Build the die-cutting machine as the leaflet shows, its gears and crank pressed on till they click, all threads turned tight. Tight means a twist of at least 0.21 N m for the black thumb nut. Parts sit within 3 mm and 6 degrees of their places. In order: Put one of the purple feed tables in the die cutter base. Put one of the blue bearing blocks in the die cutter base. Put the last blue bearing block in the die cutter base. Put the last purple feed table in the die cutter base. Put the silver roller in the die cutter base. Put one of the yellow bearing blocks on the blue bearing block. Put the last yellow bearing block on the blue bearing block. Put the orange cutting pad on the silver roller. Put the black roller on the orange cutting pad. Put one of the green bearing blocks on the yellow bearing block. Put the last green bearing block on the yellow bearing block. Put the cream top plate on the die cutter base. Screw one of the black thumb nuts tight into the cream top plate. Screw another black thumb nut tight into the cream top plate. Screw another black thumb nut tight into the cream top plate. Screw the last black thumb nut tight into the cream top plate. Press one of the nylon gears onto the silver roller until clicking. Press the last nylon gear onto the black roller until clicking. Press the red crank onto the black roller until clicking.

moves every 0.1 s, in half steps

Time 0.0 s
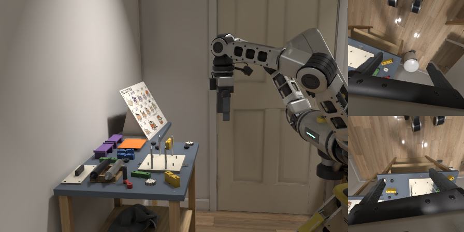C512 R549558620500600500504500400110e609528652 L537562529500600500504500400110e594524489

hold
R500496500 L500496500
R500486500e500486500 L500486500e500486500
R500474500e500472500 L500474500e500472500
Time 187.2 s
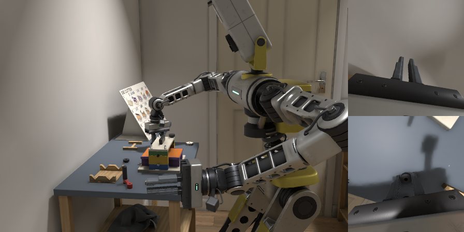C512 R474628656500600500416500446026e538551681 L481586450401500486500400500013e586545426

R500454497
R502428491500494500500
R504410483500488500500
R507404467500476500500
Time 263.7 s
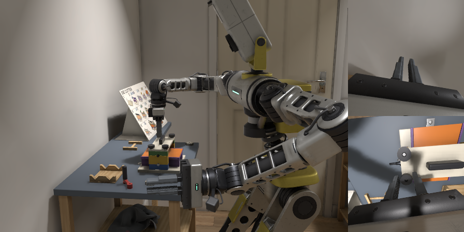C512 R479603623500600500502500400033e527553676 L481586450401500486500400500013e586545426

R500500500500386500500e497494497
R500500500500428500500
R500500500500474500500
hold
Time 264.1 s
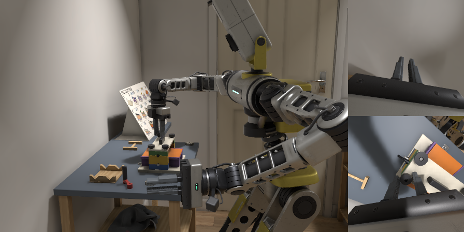C512 R478603623500600500563500422033e527552677 L481586450401500486500400500013e585545426

R500500500
R500500500500508500467
R500500500500550500500
R500500500500594500500
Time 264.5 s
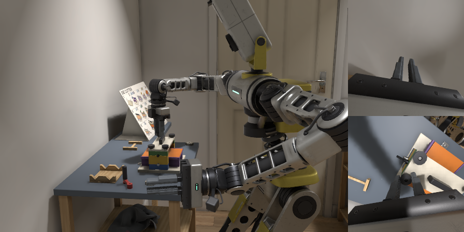C512 R478603623500600500551500414026e527552676 L481586450401500486500400500013e585545426

R500500500500616500500
R500500500500622500500
R500500500500622500500
R500500500500622500500
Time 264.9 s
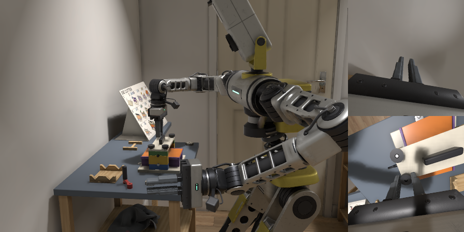C512 R479603622500600500467500406026e527553676 L481586450401500486500400500013e585545426

R500500500500622500500e498498499
R500500500500622500500
R499500502500622500500
R499500502500622500500
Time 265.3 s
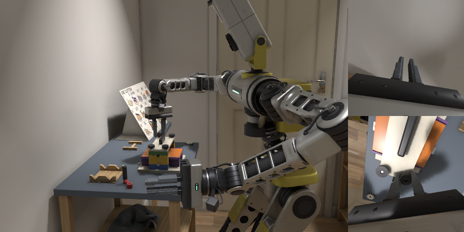C512 R478603622500600500405500467026e526553676 L481586450401500486500400500013e585544426

R500500503500622500500
R500500503500622500500e500492503
R500500503500622500500
R500500503500622500500
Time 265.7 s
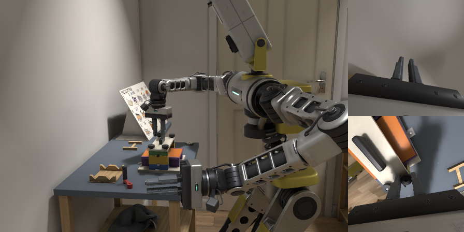C512 R478603622500600500415500553026e526552676 L481587450401500486500400500013e586545426

R502500501500622500500
R502500501500622500500
R502500501500622500500
R502500501500622500500
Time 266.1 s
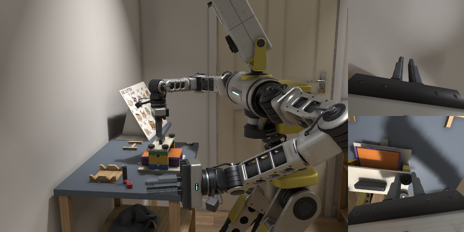C512 R478603622500600500489500599026e526553676 L481586450401500486500400500013e586545426

R502500501500622500500
R502500501499622502500
R502500501499622502500
R502500501500622500500
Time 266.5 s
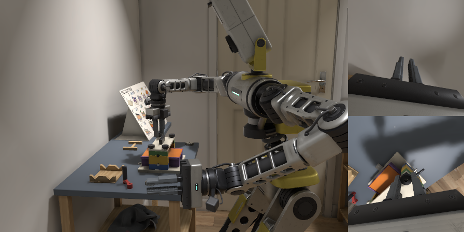C512 R478603623500600500571500570026e526553676 L481586450401500486500400500013e586545426

R502500501500622500500
R503500500500622500500e503494503
R503500500500622500500
R501500498500614500500
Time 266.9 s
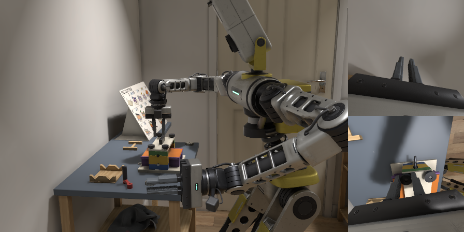C512 R478603623500600500599500488026e526553676 L481586450401500486500400500013e586545426

R500500500500572500500
R500500500500528500500
hold
hold
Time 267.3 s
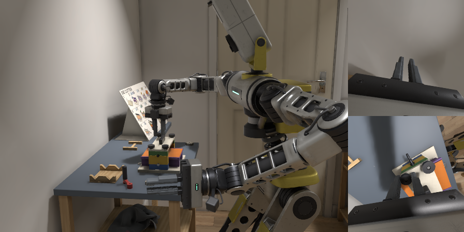C512 R478603623500600500590500457026e526553676 L481586450401500486500400500013e586545426

R500500500500448500510
R500500500500400500507
R500500500499380502500
R500500500499378502500
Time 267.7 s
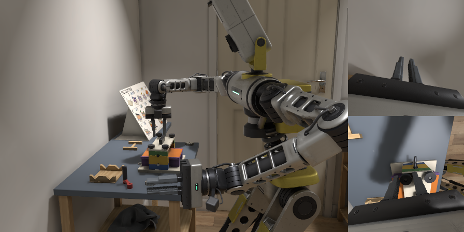C512 R478603623500600500599500513033e526553676 L481586450401500486500400500013e586545426

R500500500500378500500
R498500499500378500500
R498500499500378500500e498496499
R500500500500378500500
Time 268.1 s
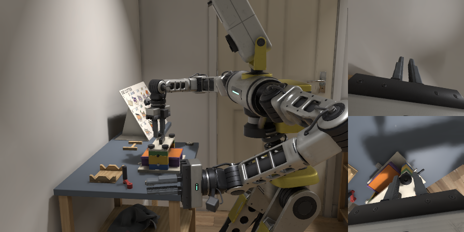C512 R478603623500600500551500586033e526553676 L481586450401500486500400500013e586545426

R500500500500378500500
R500500500499378502500
R500500500499378502500
R500500500500378500500
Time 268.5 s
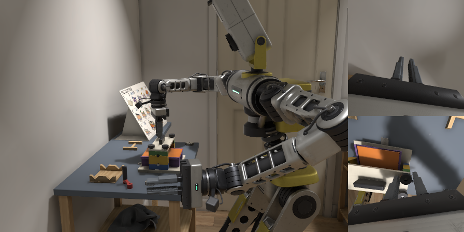C512 R478603623500600500464500593033e527553676 L481586450401500486500400500013e585544426

R500500500500378500500
R500500500500378500500e500490503
R500500500500378500500
R500498500500378500500
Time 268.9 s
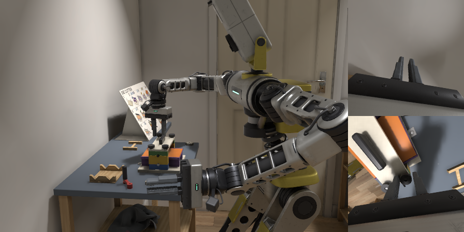C512 R478603623500600500405500530033e526552676 L481587450401500486500400500013e586545426

R503500500500378500500
R501500498500378500500
R500500500500380500500
R500500500500380500500
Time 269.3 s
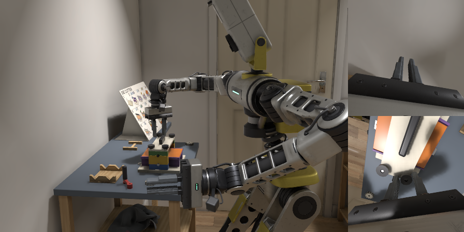C512 R478603622500600500417500444033e526552676 L481586450401500486500400500013e586545426

R502500501500378500500
R500500500500378500500
R499500502500378500500
R499500502500378500500
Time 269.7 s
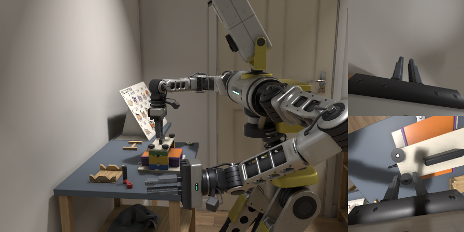C512 R478603622500600500480500402033e526553676 L481586450401500486500400500013e586545426

R500500500500378500500
R500500500500386500500
R500500500500428500500
R500500500500474500500
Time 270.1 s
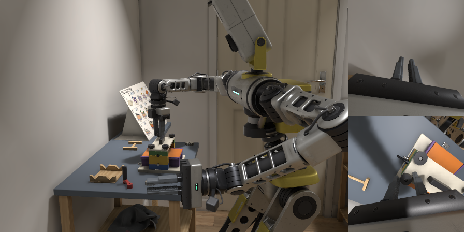C512 R478603623500600500562500422033e527553676 L481586450401500486500400500013e586545426

hold
hold
R500500500500550500467e498494499
R500500500500600500500
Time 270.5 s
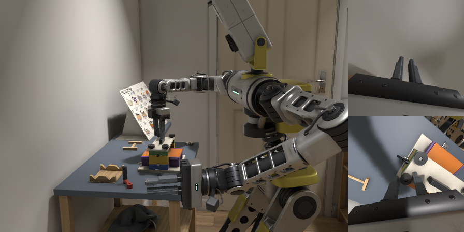C512 R478603623500600500552500415028e526553676 L481586450401500486500400500013e586545426

R500500500500620500500
R500500500500622500500
R500500500500622500500
R500500500500622500500
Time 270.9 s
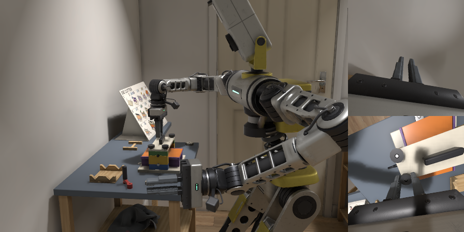C512 R478603622500600500467500406025e526553676 L481586450401500486500400500013e585545426

R500500500500622500500
R500500500500622500500e500492503
R500500500500622500500
R499500502500622500500
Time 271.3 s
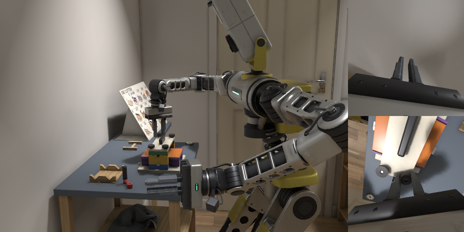C512 R478603622500600500406500467025e526552676 L481587450401500486500400500013e586545426

R500500503500622500500
R500500503500622500500
R500500503500622500500
R502500501500622500500
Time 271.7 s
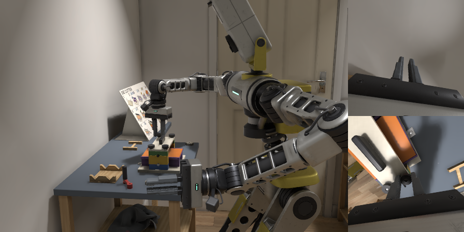C512 R478603622500600500415500553025e526553676 L481586450401500486500400500013e586545426

R502500501500622500500
R502500501500622500500
R502500501500622500500
R502500501500622500500
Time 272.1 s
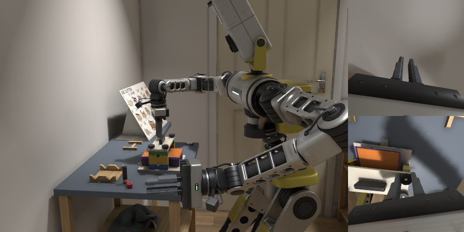C512 R478603622500600500489500599025e526553676 L481586450401500486500400500013e586545426

R502500501500622500500
R502500501500622500500e502494501
R502500501500622500500
R502500501500622500500
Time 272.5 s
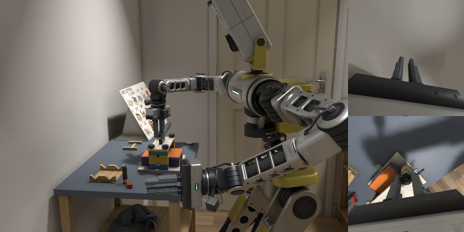C512 R478603623500600500571500570025e526553676 L481586450401500486500400500013e586545426

R502500501500622500500
R502500501500622500500
R502500501500622500500
R500500500500614500500
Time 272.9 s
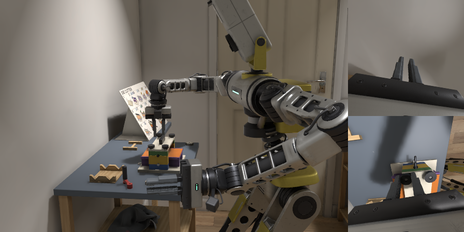C512 R478604623500600500599500488025e526554676 L481586450401500486500400500013e586545426

R500500500500572500500
R500500500500528500500
hold
hold
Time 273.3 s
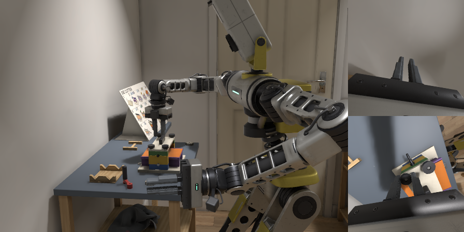C512 R478604623500600500590500457025e526554676 L481586450401500486500400500013e586545426

R500500500500450500510
R500500500500400500507
R500500500500378500500e500490503
R500500500499378502500
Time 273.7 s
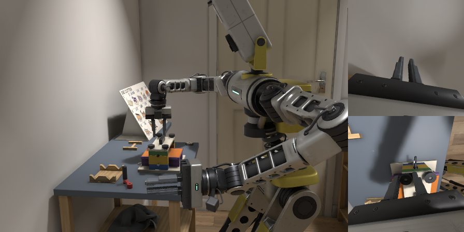C512 R478604623501600500599499514032e526553676 L481586450401500486500400500013e586545426

R500498500499378502500
R500500500500378500500
R500502500500378500500
R498500499500378500500
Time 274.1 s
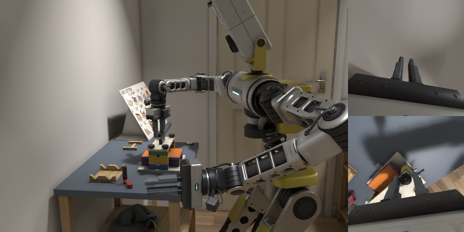C512 R478604623500600500551500586032e526553676 L481586450401500486500400500013e586545426

R500500500500378500500
R500500500500378500500
R500500500500378500500
R500500500500378500500
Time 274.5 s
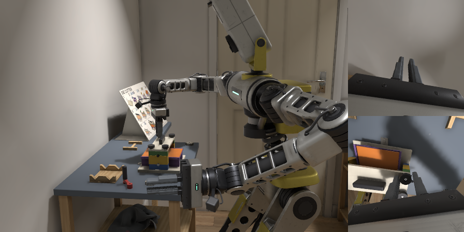C512 R478604623500600500464500593032e526553676 L481586450401500486500400500013e586545426

R501500498500378500500
R501500498500378500500e500496500
R500500500500378500500
R500500500499380502500
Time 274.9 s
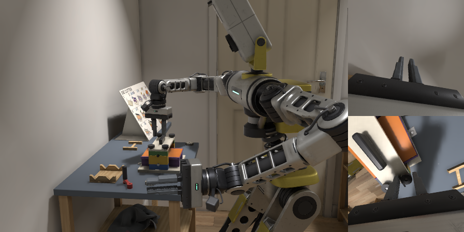C512 R478603622500600500405500530032e526553676 L481586450401500486500400500013e586545426

R500500500500380500500
R500500500500378500500
R500500500500378500500
R500500500500378500500
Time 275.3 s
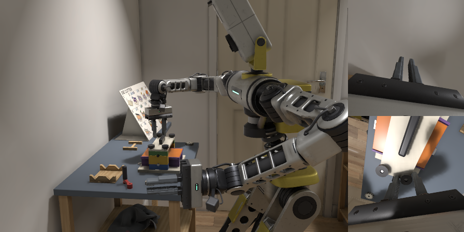C512 R478604622500600500417500445032e526553676 L481586450401500486500400500013e586545426

R500500500500378500500e498494499
R500500500500378500500
R500500503500378500500
R502500501501378498500
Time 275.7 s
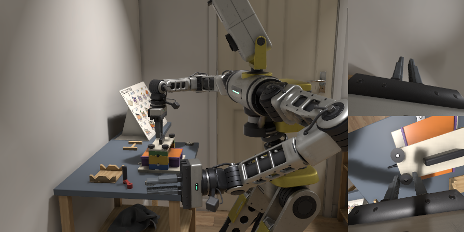C512 R478604623500600500492500400032e527552676 L481586450401500486500400500013e585544426

R500500500500378500500
R500500500500386500500
R499500502500428500500
hold
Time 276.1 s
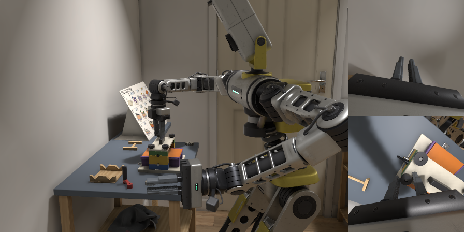C512 R478604623500600500562500422032e527553676 L481586450401500486500400500013e585544426

R500500500500496500500
hold
hold
R500500500500550500467
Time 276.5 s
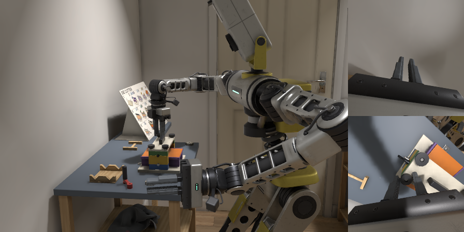C512 R478604623500600500564500423032e527553676 L481586450401500486500400500013e585544426

R500500500500600500500
R500500500500620500500e500498500
R500500500500622500500
R500500500500624500500
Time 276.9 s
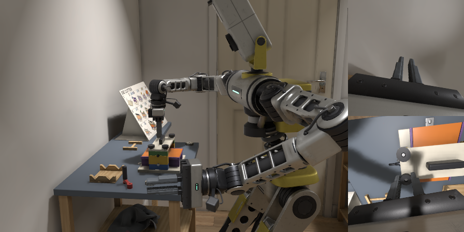C512 R479604622500600500489500401025e527553676 L481586450401500486500400500013e585544426

R500500500500622500500
R499500502500622500500
R499500502500622500500e498498499
R499500502500622500500
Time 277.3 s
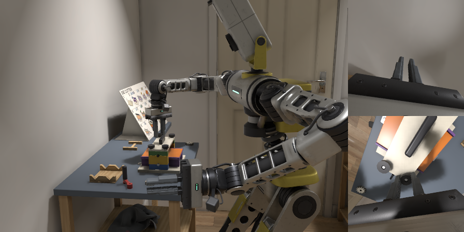C512 R478604622500600500415500447025e526553676 L481586450401500486500400500013e585544426

R499500502500622500500
R500500503500622500500
R500500503500622500500
R500500503498622499500e500496500
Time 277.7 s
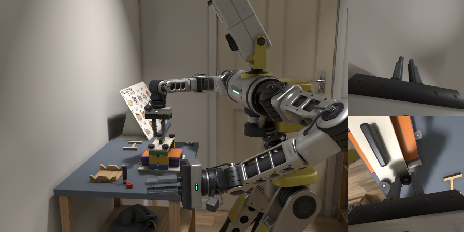C512 R478604622500600500406500533025e526553676 L481586450401500486500400500013e585544426

R500500503498622499500
R500500503500622500500
R502500501500624500500
R502500501498624499500
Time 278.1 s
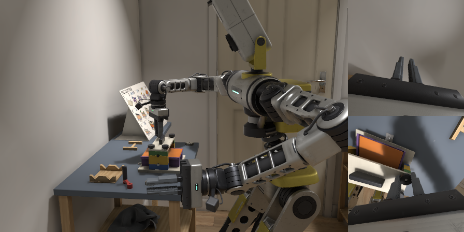C512 R478604622500600500467500595025e526553676 L481586450401500486500400500013e585545426

R502500501498622499500
R502500501498622499500
R502500501500622500500e500496500
R502500501500622500500
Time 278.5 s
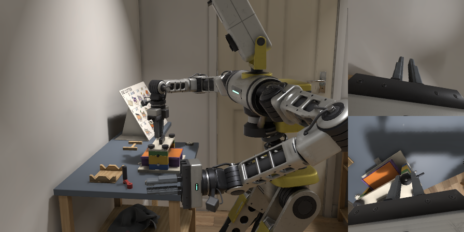C512 R478604623500600500554500584025e526553676 L481586450401500486500400500013e585544426

R502500501500622500500
R503500500500622500500
R503500500500622500500
R501500498499622502500
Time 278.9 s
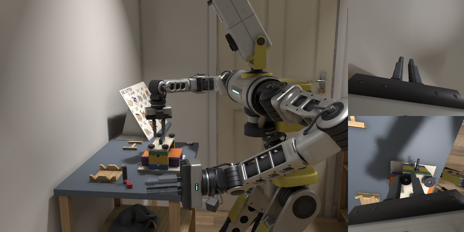C512 R478604623500600500599500510025e526554676 L481586450401500486500400500013e585544426

R501500498500612500500
R500500500500572500500e500492503
hold
R500500500
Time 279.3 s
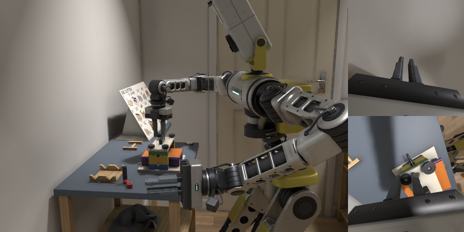C512 R478604623500600500591500457025e526553676 L481587450401500486500400500013e586545426

hold
R500500500500492500510
R500500500500454500508
R500500500500412500500
